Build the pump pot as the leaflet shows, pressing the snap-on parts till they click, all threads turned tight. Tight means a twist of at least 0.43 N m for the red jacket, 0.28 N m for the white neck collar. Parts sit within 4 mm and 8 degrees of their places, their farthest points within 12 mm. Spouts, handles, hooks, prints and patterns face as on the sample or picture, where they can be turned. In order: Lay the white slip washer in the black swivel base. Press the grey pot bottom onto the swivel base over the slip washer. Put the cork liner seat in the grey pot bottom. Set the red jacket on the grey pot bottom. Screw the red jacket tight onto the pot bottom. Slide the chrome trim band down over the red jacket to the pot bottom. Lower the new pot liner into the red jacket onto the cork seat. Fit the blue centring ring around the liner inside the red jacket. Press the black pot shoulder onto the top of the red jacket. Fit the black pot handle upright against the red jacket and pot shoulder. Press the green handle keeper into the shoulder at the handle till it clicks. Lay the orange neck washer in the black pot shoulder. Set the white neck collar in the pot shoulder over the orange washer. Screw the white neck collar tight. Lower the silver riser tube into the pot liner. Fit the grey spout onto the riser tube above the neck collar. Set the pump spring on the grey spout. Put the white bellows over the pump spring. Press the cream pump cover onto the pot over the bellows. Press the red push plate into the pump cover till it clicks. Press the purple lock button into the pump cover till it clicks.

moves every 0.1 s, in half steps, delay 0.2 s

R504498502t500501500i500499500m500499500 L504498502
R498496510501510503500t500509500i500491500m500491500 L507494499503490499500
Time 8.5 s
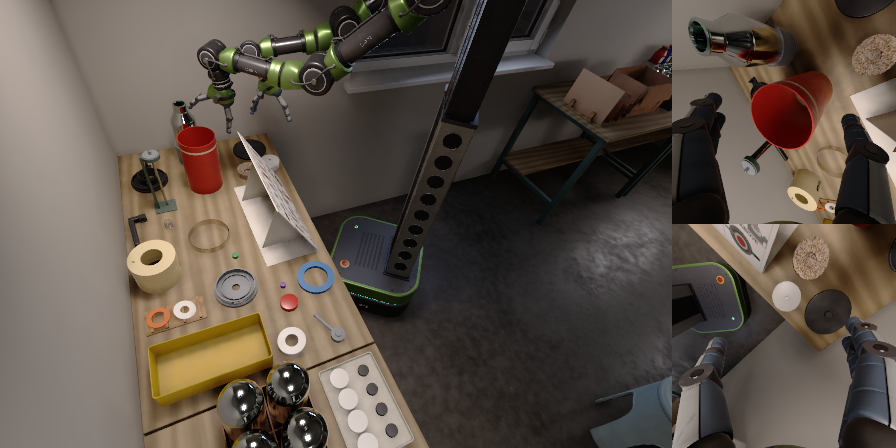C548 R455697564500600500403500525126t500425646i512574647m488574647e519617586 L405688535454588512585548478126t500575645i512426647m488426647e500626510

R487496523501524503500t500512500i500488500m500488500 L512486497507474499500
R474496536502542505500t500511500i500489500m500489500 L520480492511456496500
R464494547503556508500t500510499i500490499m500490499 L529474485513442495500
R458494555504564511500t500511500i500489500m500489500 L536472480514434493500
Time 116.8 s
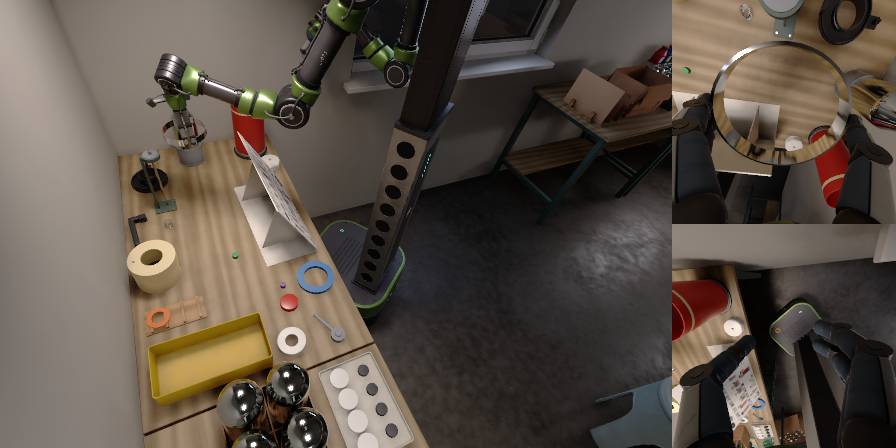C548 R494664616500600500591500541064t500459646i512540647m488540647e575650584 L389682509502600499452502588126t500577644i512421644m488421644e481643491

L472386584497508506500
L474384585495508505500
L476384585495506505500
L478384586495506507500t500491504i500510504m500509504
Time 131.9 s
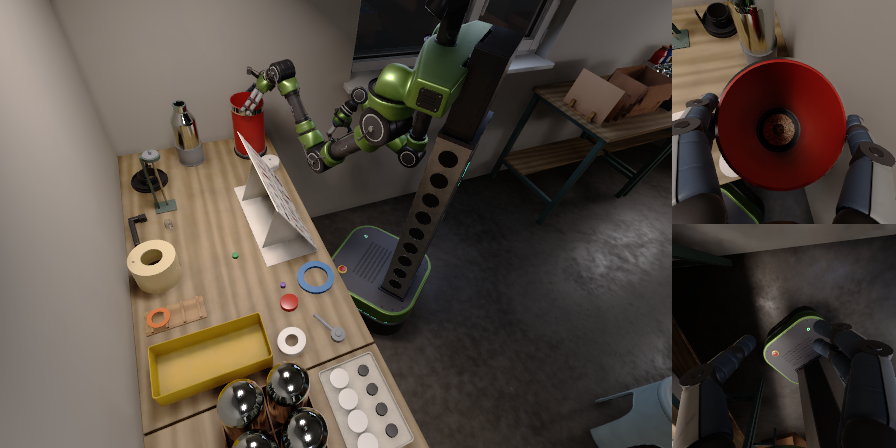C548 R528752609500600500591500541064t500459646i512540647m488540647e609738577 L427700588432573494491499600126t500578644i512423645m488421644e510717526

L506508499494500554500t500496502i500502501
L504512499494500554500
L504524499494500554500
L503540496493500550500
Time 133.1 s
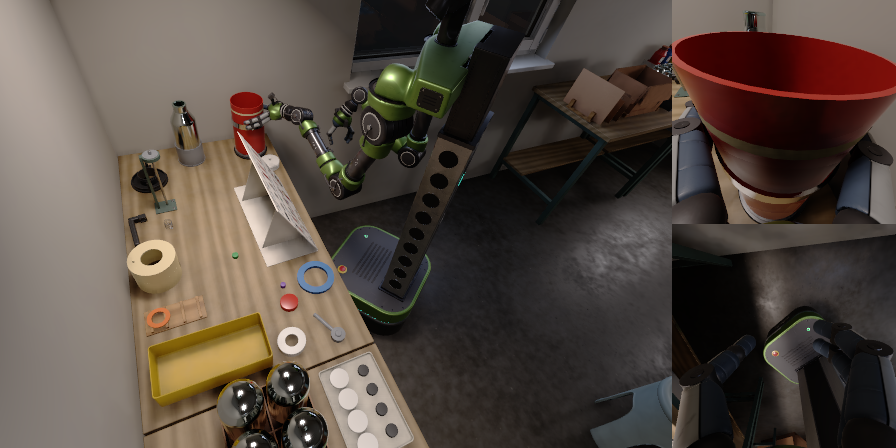C548 R528752609500600500591500541064t500459646i512540647m488540647e609738577 L428716588403521491491500600126t500578644i512423645m488422644e532732509

L496606497
L498606498
L498598498
L498590498i500506502
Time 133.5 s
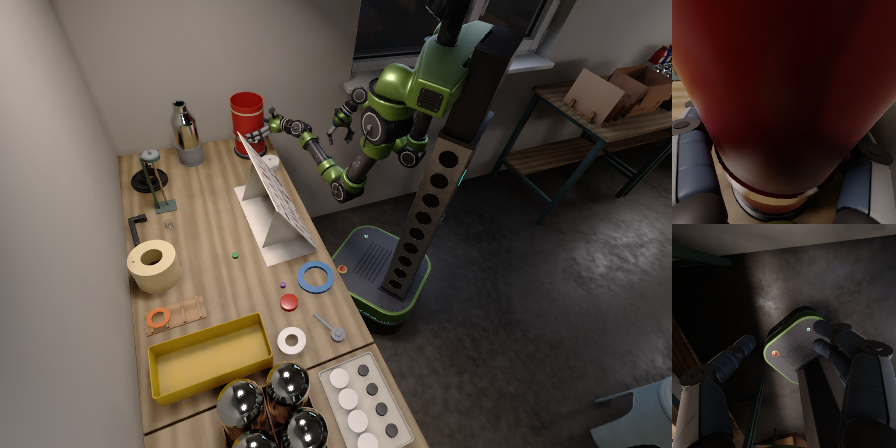C548 R528752609500600500591500541064t500459646i512540647m488540647e609738577 L428734588402520491491499600126t500578644i512423645m488422644e534733506

L496574497
L496558497
L496538497
hold
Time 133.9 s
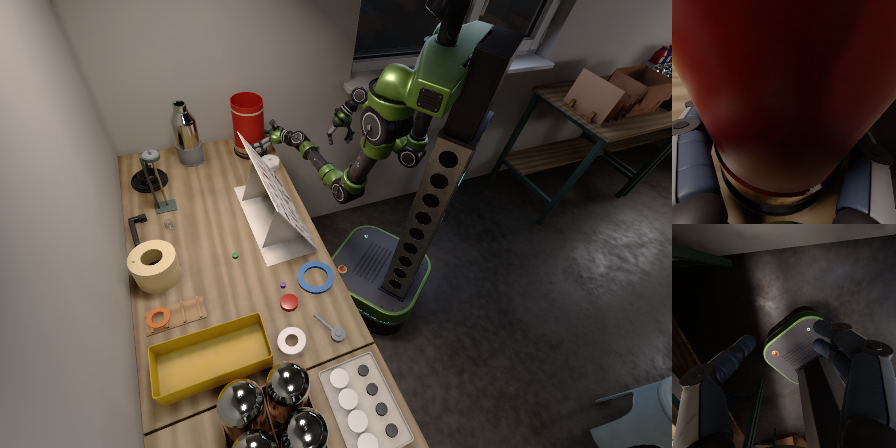C548 R528752609500600500591500541064t500459646i512540647m488540647e609738577 L428748588402520491491499600126t500578644i512424645m488422644e534734506

L496518497498500498500
hold
hold
hold
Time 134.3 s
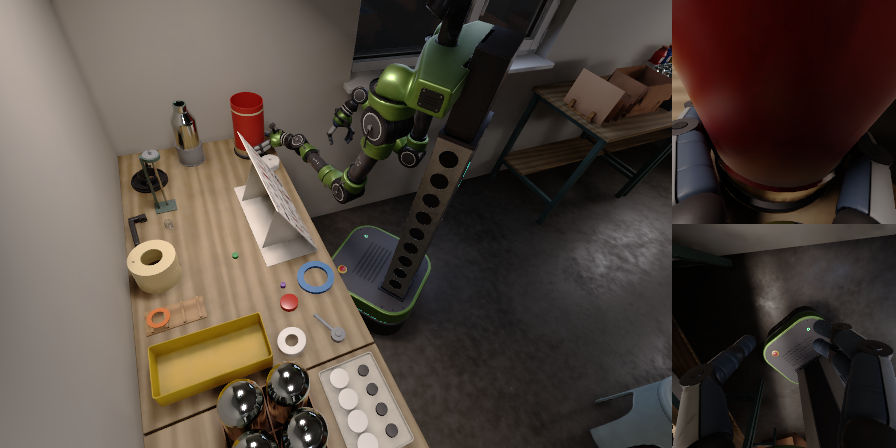C548 R528752609500600500591500541064t500459646i512540647m488540647e609738577 L428750588402520492491498600126t500578644i512423645m488422643e534733506

L498508498498500500500t500498501i500503501m500502501
L500500498500500500500t500499500i500501500m500501500
Lt500502499i500498499m500498499
L500500500t500503498i500497498m500497498
Lt500504497i500496497m500496497
L504498499t500510493i500491494m500492494
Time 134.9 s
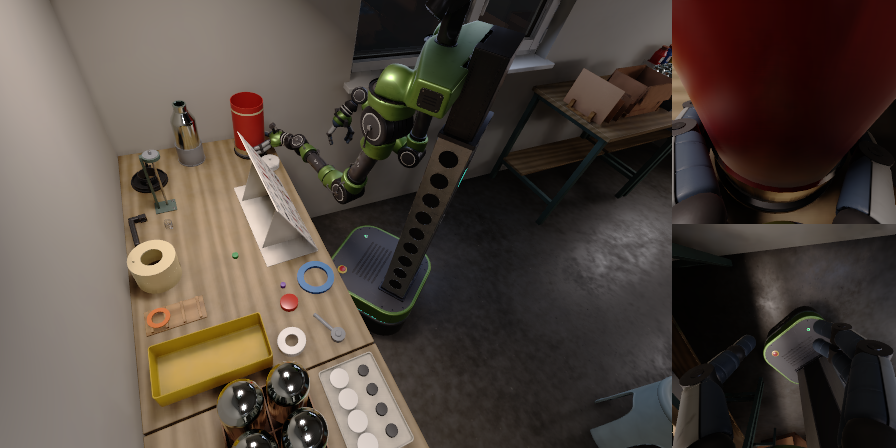C548 R528752609500600500591500541064t500459646i512540647m488540647e609738577 L428750589402520492492498600126t500578644i512423644m488421643e534734506

L522488500i500492495m500493496
L546480502t500507496i500494497m500496498
L568470504m500498500
L579468504
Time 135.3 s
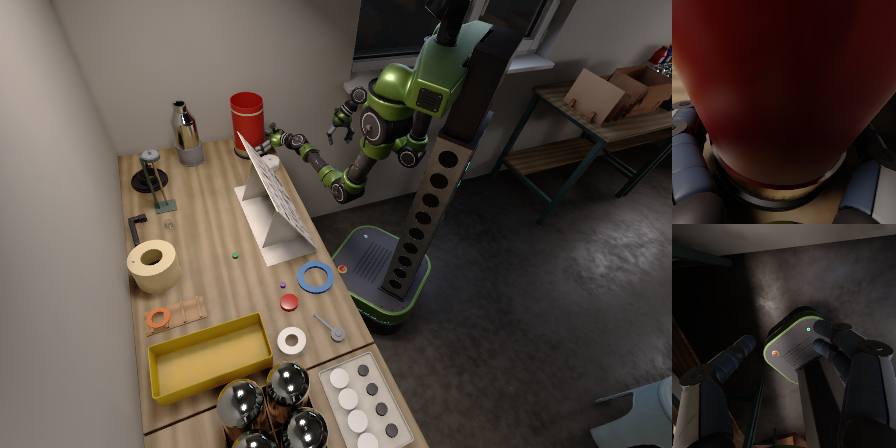C548 R528752609500600500591500541064t500459646i512540647m488540647e609738577 L429750589402520492491498600126t500587638i512415639m488414638e535734505

L575468503
L560474503
L538482501
hold
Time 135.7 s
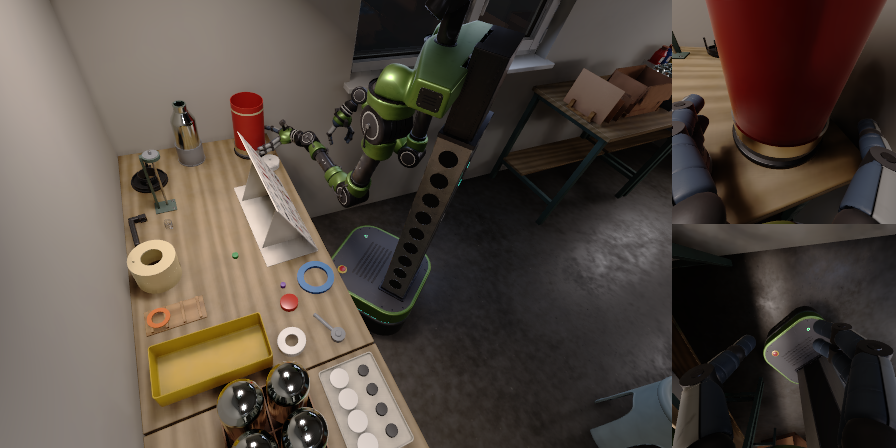C548 R528752609500600500591500541064t500459646i512540647m488540647e609738577 L440745590402520492492498600126t500590637i512413638m488412638e540735502

hold
hold
hold
hold
